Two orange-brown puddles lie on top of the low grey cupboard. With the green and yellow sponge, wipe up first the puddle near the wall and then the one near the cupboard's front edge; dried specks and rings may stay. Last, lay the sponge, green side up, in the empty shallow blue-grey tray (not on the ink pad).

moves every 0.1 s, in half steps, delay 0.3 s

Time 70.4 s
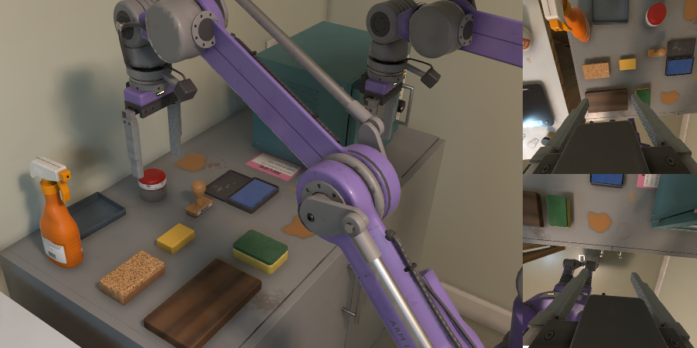C533 R557643496500600500559500581080e623573416 L458634464500600500559500581080e526600395

hold
R492508494502500504500 L494500491
R476520486504500508500 L482500476
R458532477508500513500 L477500466
R441544470514500519500 L477500466
R432552465516500523500 L482500476
R429554462516500523500 L490500486
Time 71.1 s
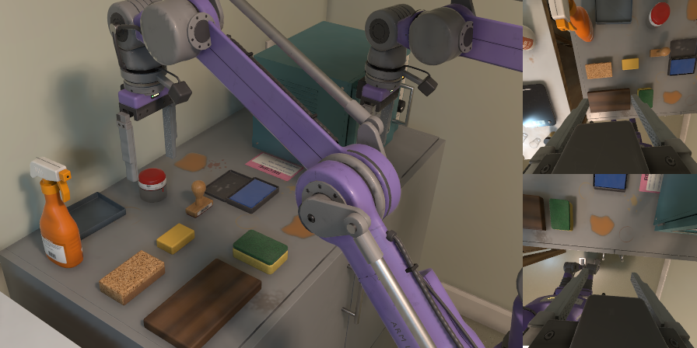C533 R553646494496600503559500581080e624573415 L455634460500600500559500581080e525599393

R426554463516500523500 L494500494
R426554463515500524500
R427554461515500524500
R429552462518500524500
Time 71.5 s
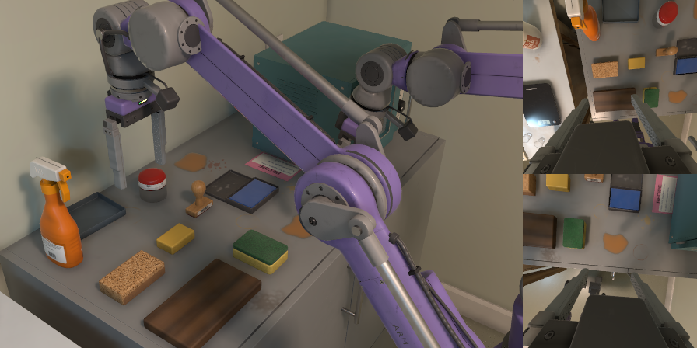C533 R538657487480597515559499581080e630574415 L452634456500600500559500581080e525597391

R429552462516500523500
R432550462513500523500
R443542467513500521500
R458530477510500514500
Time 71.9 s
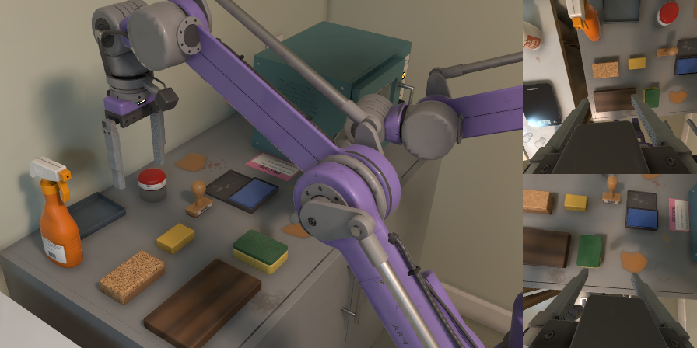C533 R522669479464589527559499581080e631574420 L452634456500600500559500581080e525597391

R474520485506498509500
R486512493
R492504497501500503500
R498500499
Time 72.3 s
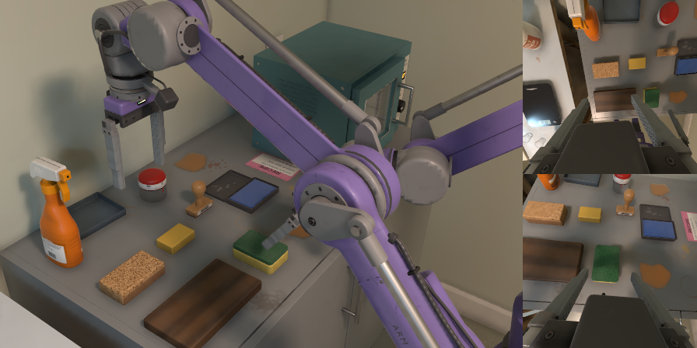C533 R510677472453581535559500581080e623573427 L452634456500600500559500581080e525597391

hold
hold
R499504502
R491518506
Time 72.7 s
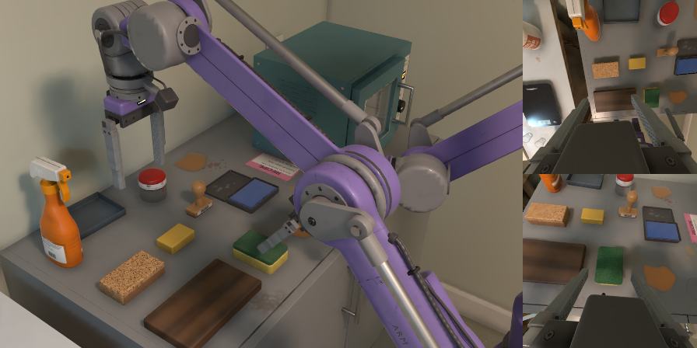C533 R509678472451580536559500581080e621573428 L452634456500600500559500581080e525597391

R482534512
R477544516
R477546516
R481540514
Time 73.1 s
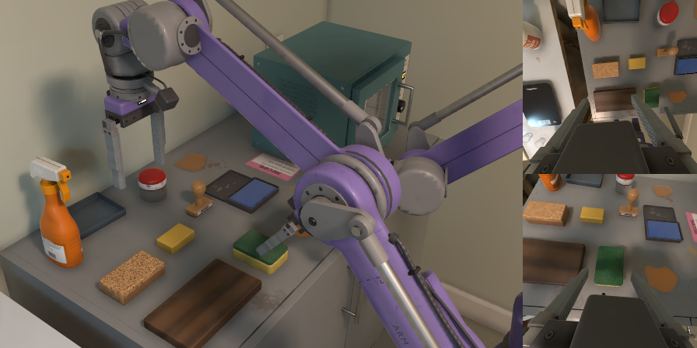C533 R508681473451580535559500581080e619573428 L452634456500600500559500581080e525597391

R486532510
R492518504
hold
R500500500
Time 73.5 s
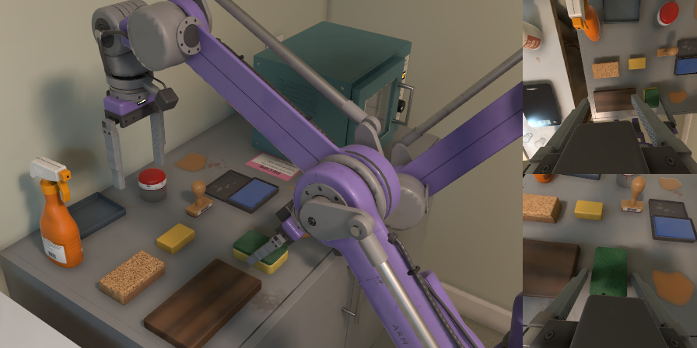C533 R503690476451580536559500581080e606575432 L452634456500600500559500581080e525597391

R500500500500500500468
hold
hold
hold
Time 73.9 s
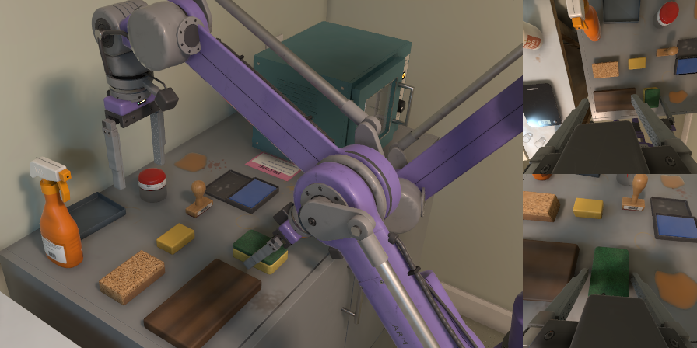C533 R503692476451580535559500581080e603576433 L452634456500600500559500581080e525597391

hold
hold
hold
hold
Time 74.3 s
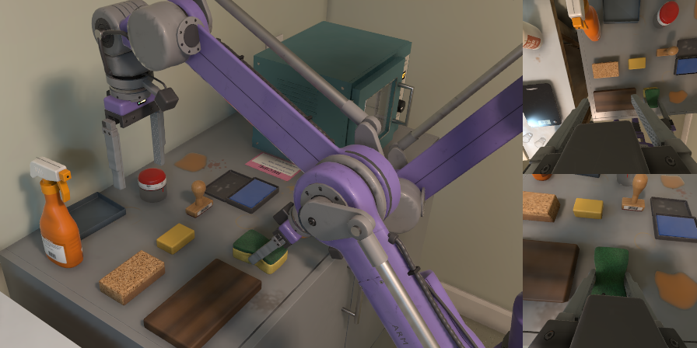C533 R503692476451580535559500581050e603576433 L452634456500600500559500581080e525597391

R494482513
R485462526
R475444541
R466434554
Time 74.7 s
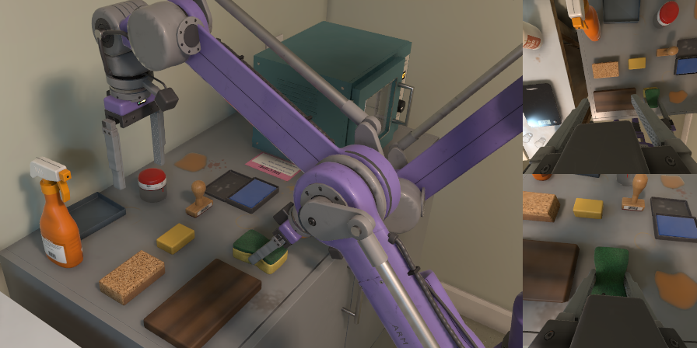C533 R502691477451580535559500581050e603576433 L452634456500600500559500581080e525597391

R461432565
R458436570
R456442574
R453450577
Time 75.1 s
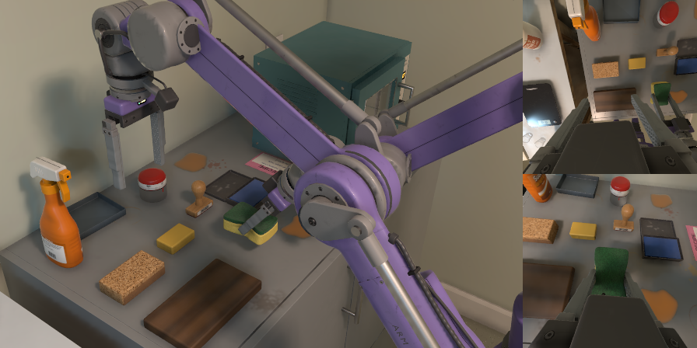C533 R497679487452580535559500581050e607575432 L452634456500600500559500581080e525597391

R450462582
R450474587
R448486588
R446498589
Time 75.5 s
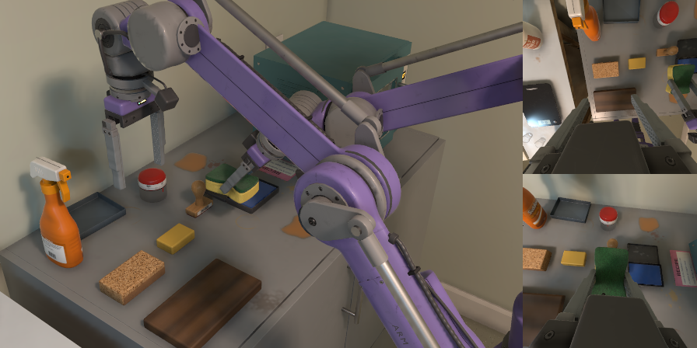C533 R487667504452580535559500581050e602576435 L452634456500600500559500581080e525597391

R446512589
R450524587
R452536583
R453546577
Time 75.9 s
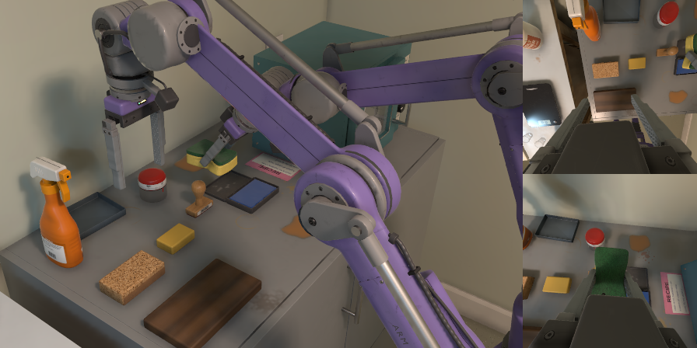C533 R475664523452580535559500581050e589582445 L452634456500600500559500581080e525597391

R455556571
R460560567
R469550554
R477536538
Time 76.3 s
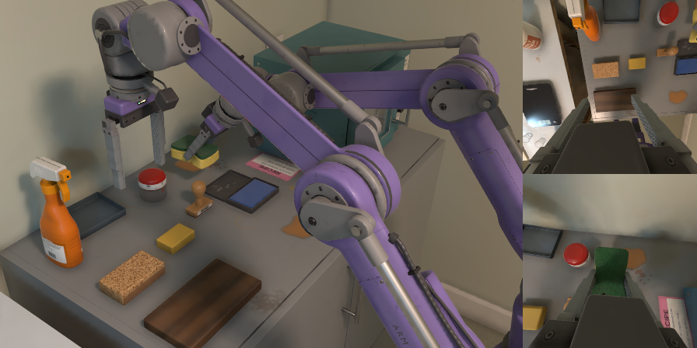C533 R465673541452580535559500581050e576595457 L452634456500600500559500581080e525597391

R487522523
R494512513 L501500498
hold
R499500502
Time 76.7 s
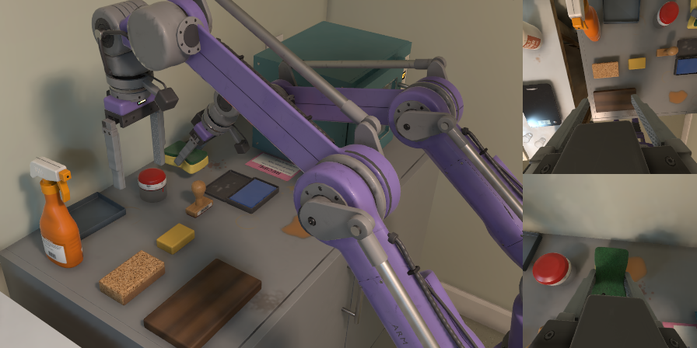C533 R458683552451580535559500581050e568608466 L452634456500600500559500581080e525597391

hold
hold
R493516510
R488534521
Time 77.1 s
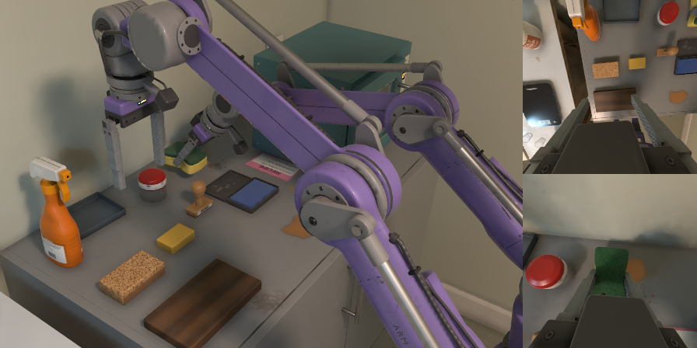C533 R458684553451580535559500581050e567610467 L452634456500600500559500581080e525597390

R488540528
R495536533
R513520542
R531506552
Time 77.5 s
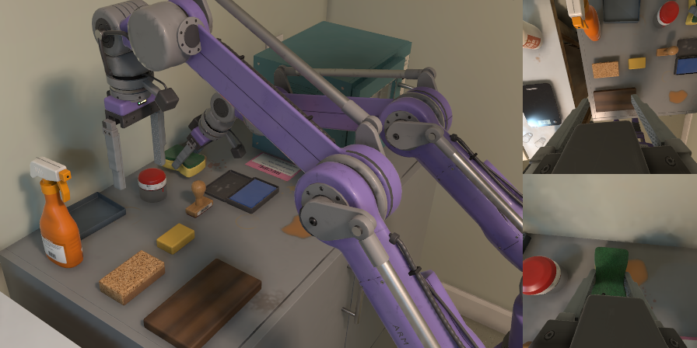C533 R456689556451580536559500581050e565614469 L452634456500600500559500581080e525597390

R539504560
R542504559
R539504550
R533502537
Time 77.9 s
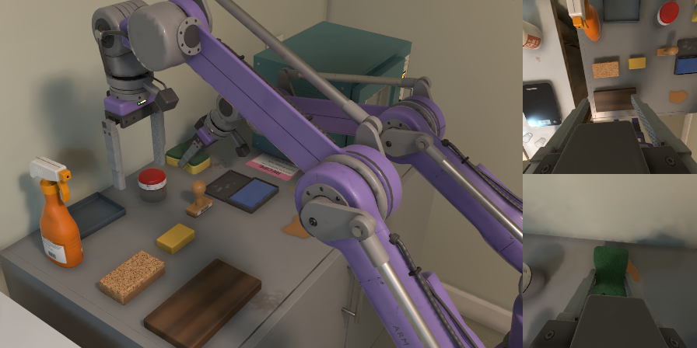C533 R460692566451580535559500581050e564620474 L452634455500600500559500581080e525597390

R518502509
R499502483
R480502458
R466502443
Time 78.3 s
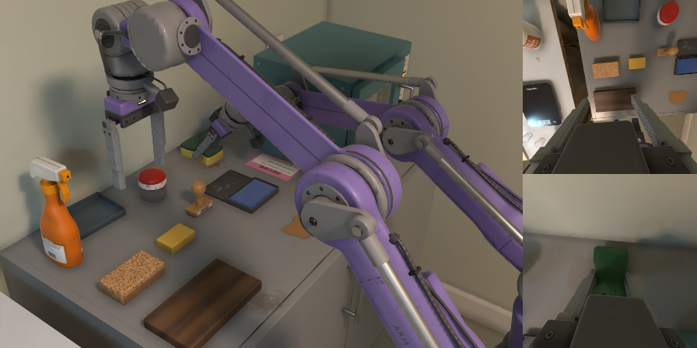C533 R467692575451580535559500581050e567622478 L452634456500600500559500581080e525597390

R457502438
R458500441
R469488453
R484474466
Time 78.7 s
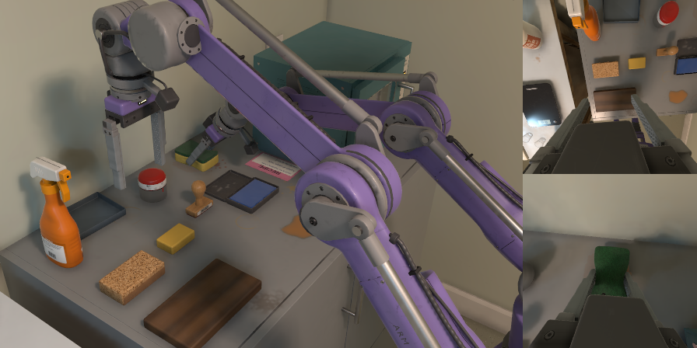C533 R463692566451580536559500581050e567618474 L452634456500600500559500581080e525597390

R507458471
R527450467
R547464452
R562484436
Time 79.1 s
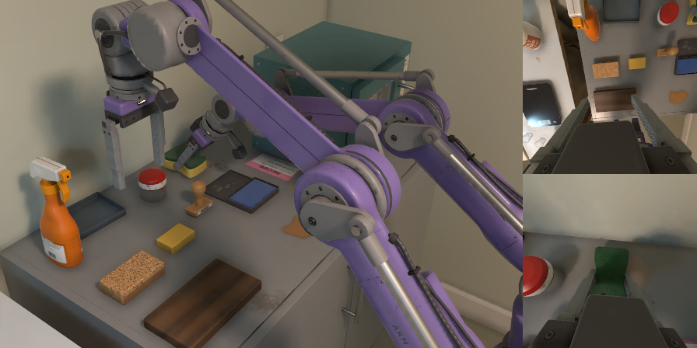C533 R457689557451580536559500581050e565615470 L452634456500600500559500581080e525597390

R571494425
R575496423
R577496424
R576498426
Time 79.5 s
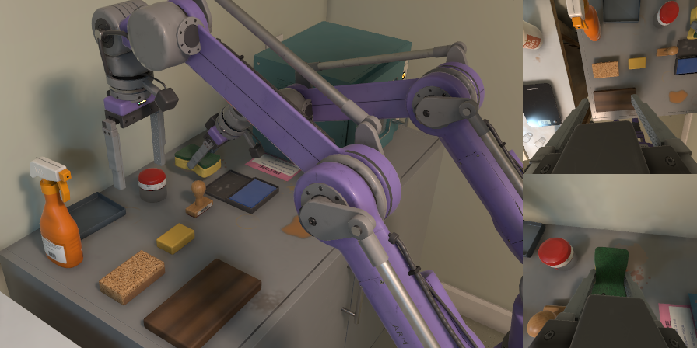C533 R469682545451580536559500581050e573600462 L452634456500600500559500581080e525597390

R574498424
R575496423
R575496423
R574498424
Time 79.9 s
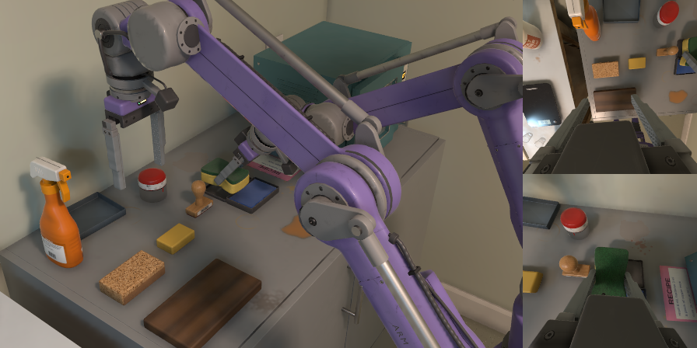C533 R485681528451579536559500581050e586586450 L452634456500600500559500581080e525597390

R573504426
R571510429
R559514441
R543514457
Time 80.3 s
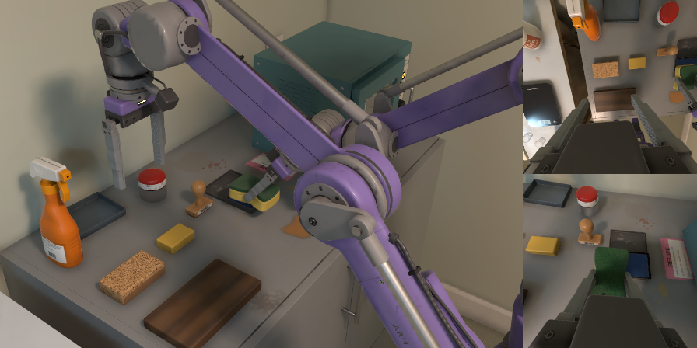C533 R502681511451580536559500581050e600578439 L452634456500600500559500581080e525597390

R524512475
R512508486
hold
hold
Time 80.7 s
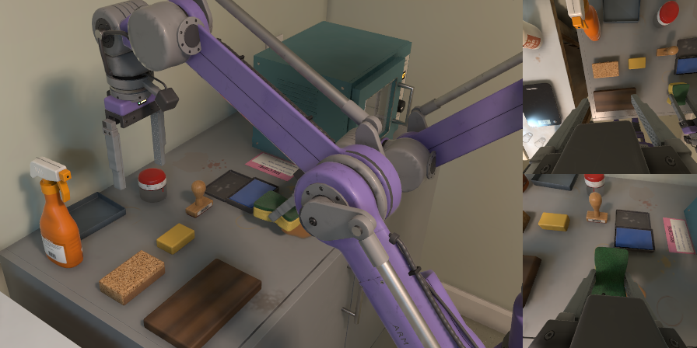C533 R513684499451580536559500581050e610574431 L452634456500600500559500581080e525597390

hold
R510516492
R518532483
R521536483
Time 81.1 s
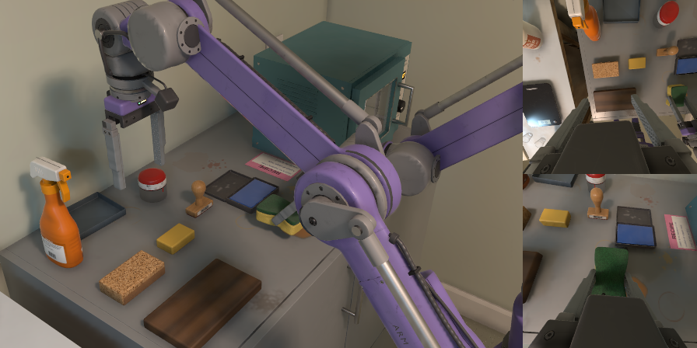C533 R514684498451580536559500581050e611574431 L452634456500600500559500581080e525597390

R523534491
R529522514
R535508538
R539504553
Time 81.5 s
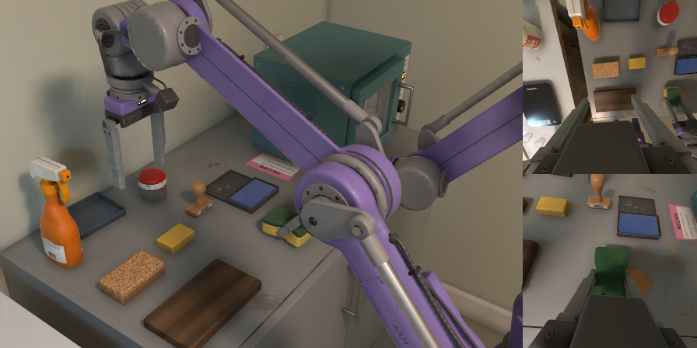C533 R518691495451580536559500581050e610574431 L452634456500600500559500581080e525597390

R542502559
R542502559
R540502555
R534502535
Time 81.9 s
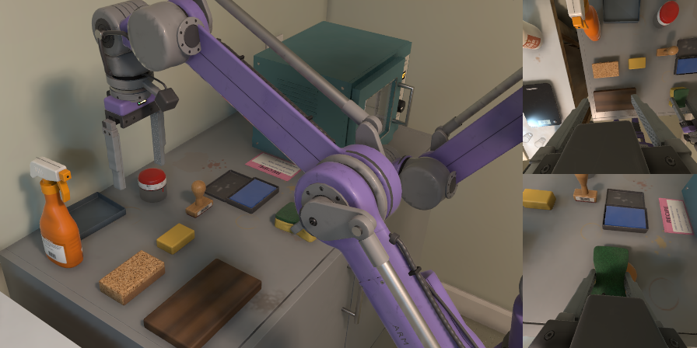C533 R525693503451580535559500581050e608575433 L452634456500600500559500581080e525597390

R526502512
R506502484
R484502466
R468500450
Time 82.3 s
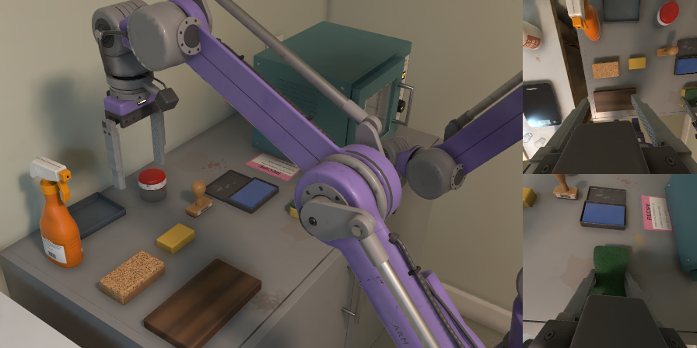C533 R533693512451580535559500581050e608575434 L452634456500600500559500581080e525597390

R459500442
R458502441
R458500443
R461492455
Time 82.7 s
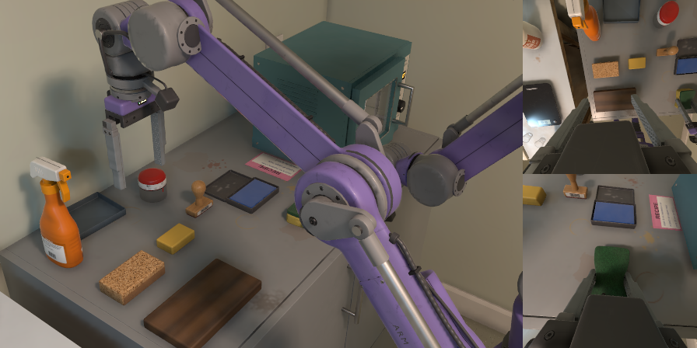C533 R529692504451580536559500581050e610574432 L452634456500600500559500581080e525597390

R461480469500498500500
R450460486500494500500
R436446496503490499500
R419454492509480501500
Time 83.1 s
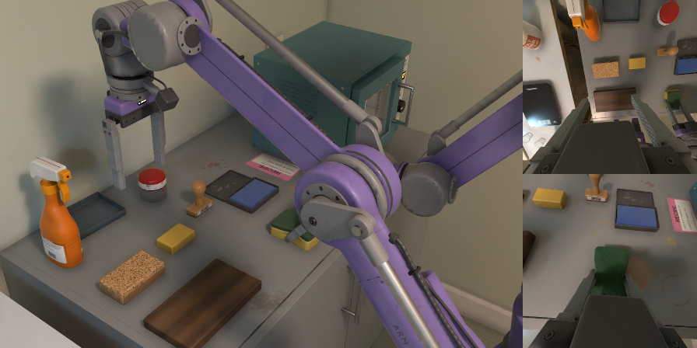C533 R521691493452580536559500581050e611574431 L452634456500600500559500581080e525597390

R408466487513470502500
R403474486514466500500
R403476486514466500500
R405480487513466502500
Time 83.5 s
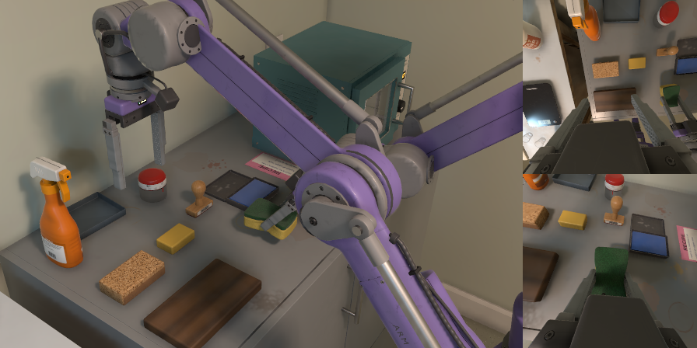C533 R505682491448578534549496587050e611574431 L452634456500600500559500581080e525597390

R406482493513466502500
R405486499516466501500
R404490503516468501500
R405492506514468500500
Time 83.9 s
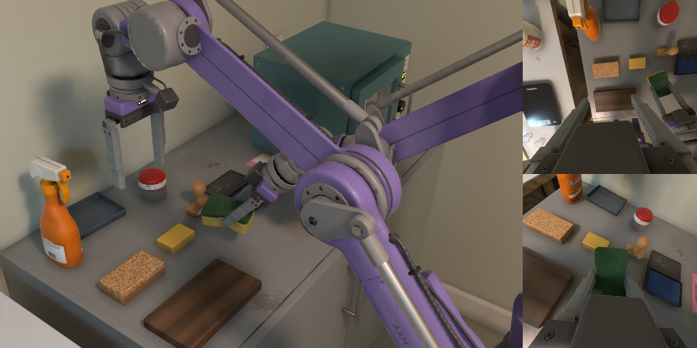C533 R484677489440575527525486596050e602576435 L452634456500600500559500581080e525597390

R404494511514466500500
R405498513513466502500
R405500516513466502500
R408502518516466501500
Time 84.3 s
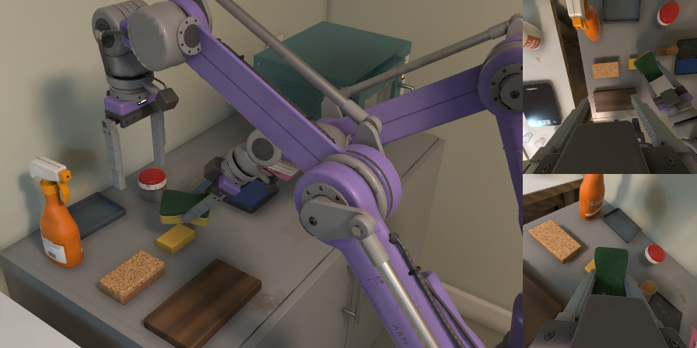C533 R463674490435573520501474597050e589581440 L452634456500600500559500581080e525597390

R411506522516468501500
R412510528513468502500
R413514533513466502500
R413516536516466501500
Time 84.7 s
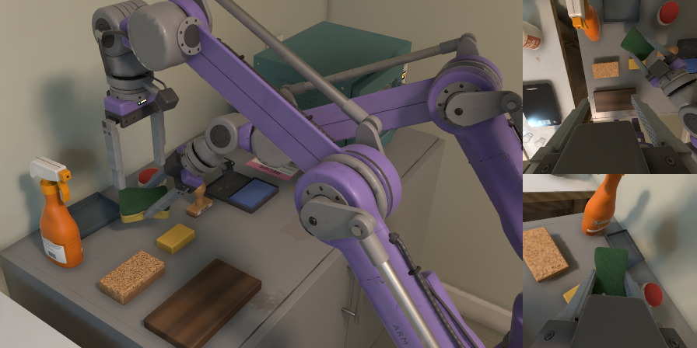C533 R442675494431571511476464590050e575591447 L452634456500600500559500581080e525597390

R418516537514468500500
R433514532512474501500
R450512524509480501500
R468508515506488502500
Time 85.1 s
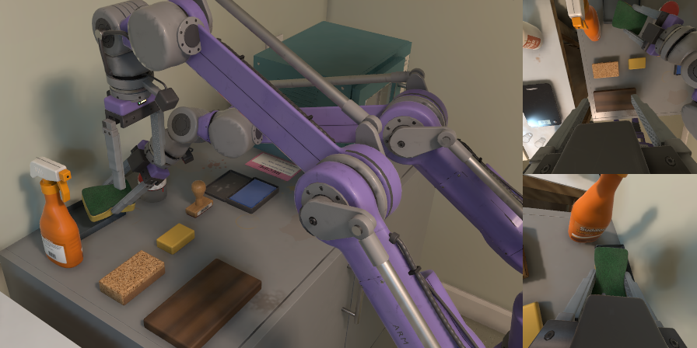C533 R422678501430571500455455577050e560609455 L452634456500600500559500581080e525597390

R483504508503494502500
hold
hold
hold
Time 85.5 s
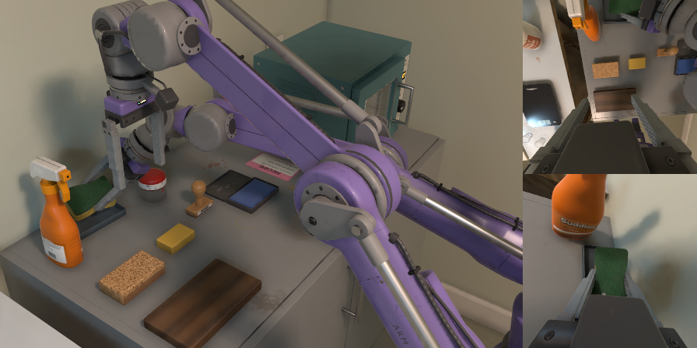C533 R413680506430571495445451567050e549633461 L452634456500600500559500581080e525597390

R500514500
R498528499502498501500
R498530499
R500524500
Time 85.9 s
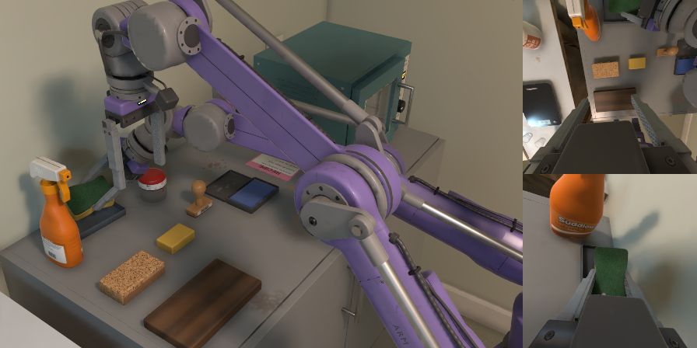C533 R412681506430571495445450567050e548637461 L452634456500600500559500581080e525597390

R501514498
hold
R500500500
hold
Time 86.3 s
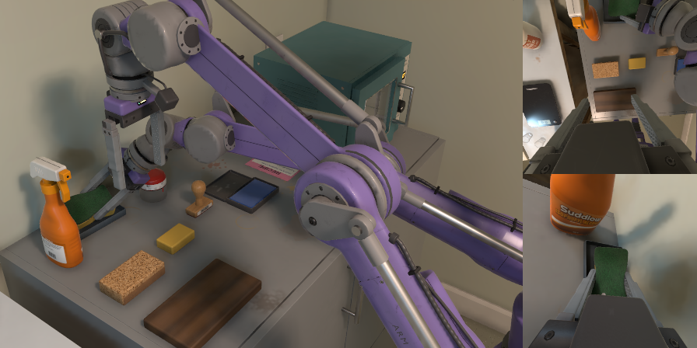C533 R412687506429570495445449566050e549636461 L452634456500600500559500581080e525597390

R500500500500500500519
hold
R500500500
hold
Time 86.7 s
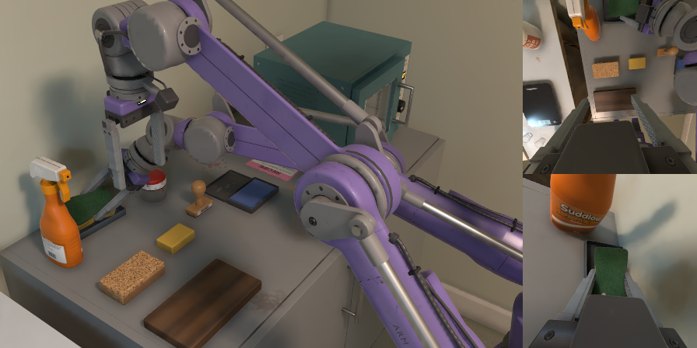C533 R412687506429571495445449566050e549636461 L452634456500600500559500581080e525597390

hold
hold
R503498499
R512480501
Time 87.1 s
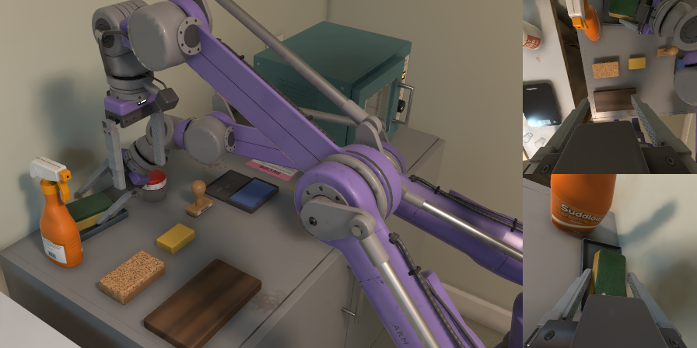C533 R412687506429571495445449566069e549636461 L452634456500600500559500581080e525597390

R522460503
R534444499
R546436492500500500505
R561434481
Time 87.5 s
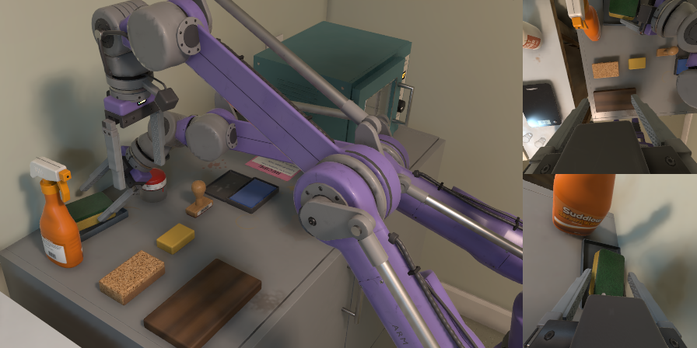C533 R414684506429571495445449566069e550633461 L452634456500600500559500581080e525597390

R570432470500500500509
R574434465
R573438467
R559450472
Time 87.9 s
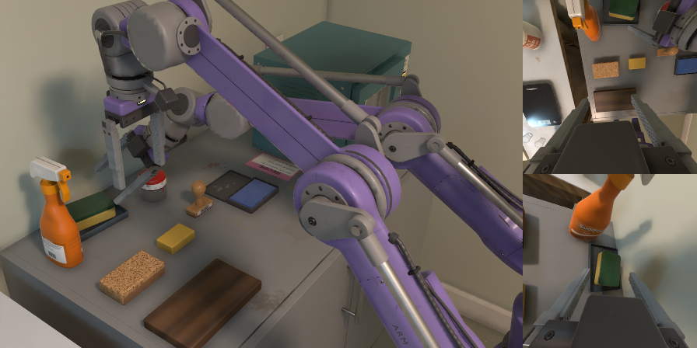C533 R425670503429570495445449566078e558613458 L452634456500600500559500581080e525597390

R542462480498498499503
R525476488
R513488494
R505496496500500500500
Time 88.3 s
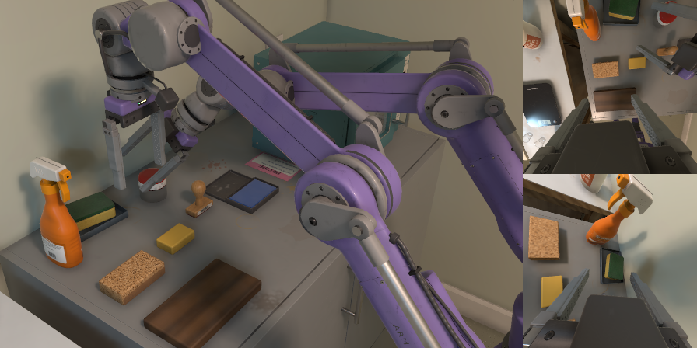C533 R440657496429570495445449566080e573594451 L452634456500600500559500581080e525597390

hold
R500500500
hold
hold
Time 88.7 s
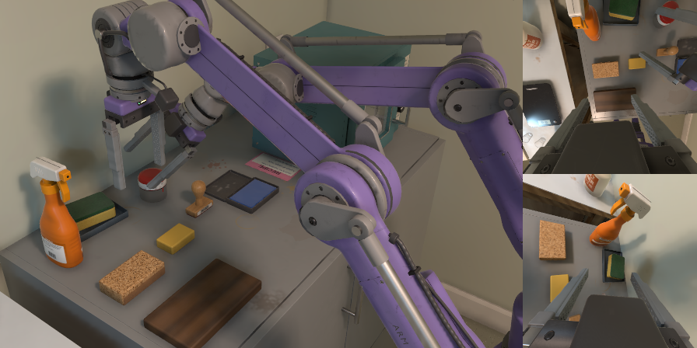C533 R443655495429570494444449566080e576591449 L452634456500600500559500581080e525597390

hold
hold
hold
hold
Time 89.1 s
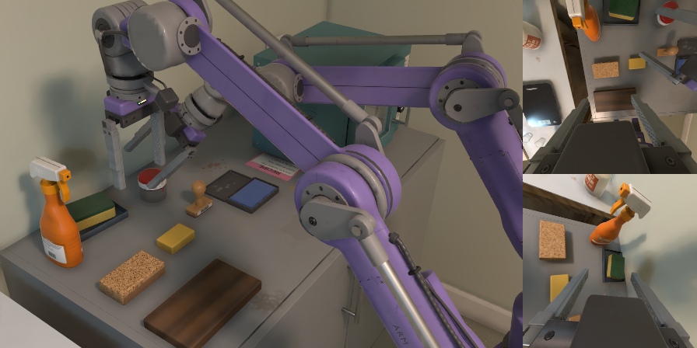C533 R443655495429570494444449566080e576591449 L452634456500600500559500581080e525597390

hold
hold
hold
hold
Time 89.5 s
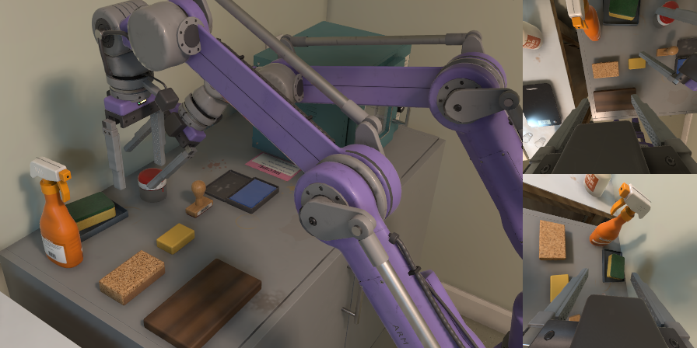C533 R443655495429570494444449566080e576591449 L452634456500600500559500581080e525597390

hold
hold
hold
hold
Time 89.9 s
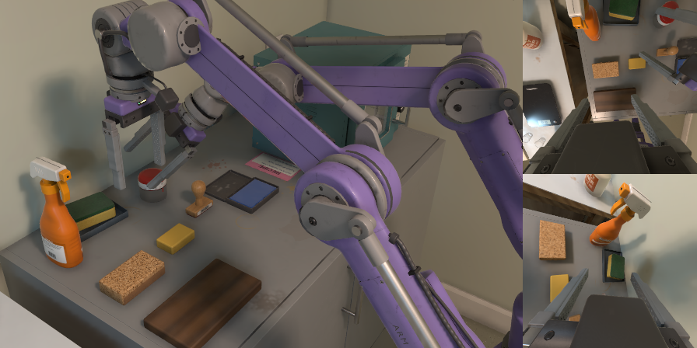C533 R442655495429570494444449566080e576591449 L452634456500600500559500581080e525597390

hold
hold
hold
hold
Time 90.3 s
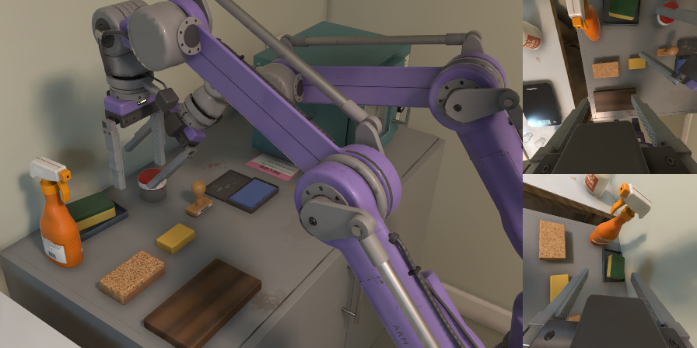C533 R442655495429570494444449566080e576591449 L452634456500600500559500581080e525597390

done
